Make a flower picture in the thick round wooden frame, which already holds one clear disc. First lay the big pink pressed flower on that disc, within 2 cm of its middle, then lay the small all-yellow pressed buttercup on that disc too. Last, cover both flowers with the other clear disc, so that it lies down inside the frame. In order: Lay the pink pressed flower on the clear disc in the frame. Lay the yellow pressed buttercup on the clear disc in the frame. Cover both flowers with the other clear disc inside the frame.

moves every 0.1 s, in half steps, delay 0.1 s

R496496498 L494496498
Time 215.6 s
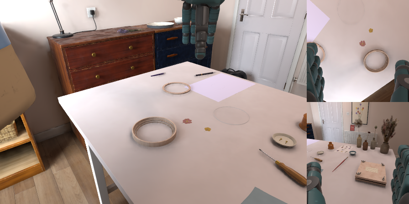C529 R583547215563507577577498437157t500404681i543593684m514593684r486593684l457593684e462533188 L539536414499600500484499401156t500597680i543407683m514407683r486407683l457407683e459469437

R496492498 L494490500
R496478498e510478504 L494476500e506502498
R496460498e512460504 L492458500e506484498
R498446498e512450504 L492446500e508474498
R496448500e510452502 L492446500e508476498
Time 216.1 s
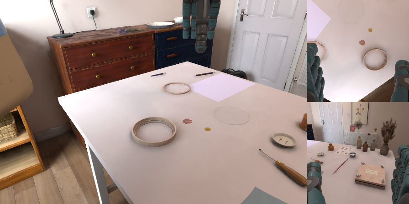C529 R583540215563507577577498437157t500404681i543593684m514593684r486593684l457593684e461527187 L539528414499600500484499401156t500597680i543407683m514407683r486407683l457407683e459461437

R496450500e510452504 L494450500e508480498
R498458498e512452504 L494456500e508486498
R498470498e514454508 L494468500e508498498
Re514472508 L494484498
L494494498
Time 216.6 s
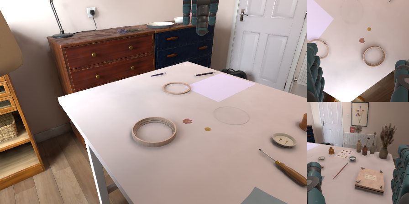C529 R583531215563507577577498437157t500404681i543593684m514593684r486593684l457593684e461517188 L539519414499600499484499401156t500597680i543407683m514407683r486407683l457407683e459453437

R496498498
hold
hold
hold
L492496496498498500500
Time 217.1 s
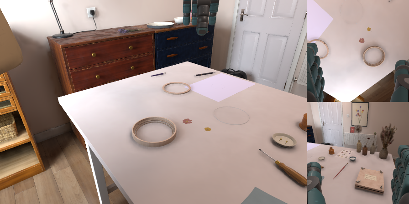C529 R583531215563507577577498437157t500404681i543593684m514593684r486593684l457593684e462517188 L539520413499600499484499401156t500597680i543407683m514407683r486407683l457407683e459453437

L490500490494496500500
L490506478490494500500
L487512468484490500500
L483516456478484502500
L479516448474480504500
